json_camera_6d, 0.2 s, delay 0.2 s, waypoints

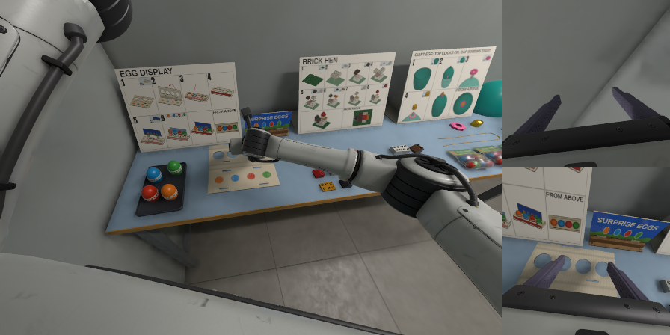R -11 -82 646, -10 -10 99, 99 -11 8, 105. L -341 -672 147, -54 -84 12, -81 55 21, 128. Base. Head 10 50. Camera 493, 0 -64 -77
{"right": {"position": [-0.011, -0.082, 0.646], "rotation": [-0.097, -0.989, -0.110, 0.991, -0.106, 0.085], "gripper": 0.105}, "left": {"position": [-0.341, -0.672, 0.147], "rotation": [0.238, -0.015, 0.971, -0.810, 0.549, 0.207], "gripper": 0.128}, "base": [0.000, 0.000, 0.000], "head": [0.180, 0.875]}

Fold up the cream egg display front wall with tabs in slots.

{"right": {"position": [-0.019, -0.072, 0.674], "rotation": [-0.103, -0.989, -0.107, 0.990, -0.112, 0.084], "gripper": 0.105}, "left": {"position": [-0.340, -0.672, 0.147], "rotation": [0.242, -0.008, 0.970, -0.810, 0.549, 0.207], "gripper": 0.128}, "base": [0.000, 0.000, 0.000], "head": [0.180, 0.873]}
